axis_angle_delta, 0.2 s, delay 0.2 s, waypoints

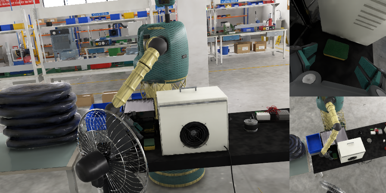R 483 -843 81, 44 46 -77, 72 -69 0, 112. Camera 1672 -1879 778, -70 65 -28, 70 71 -9

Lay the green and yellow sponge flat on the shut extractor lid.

position: 0.1 0.4 0.4; rotation: -0.27 0.20 -0.94 0.2; gripper: 11.2
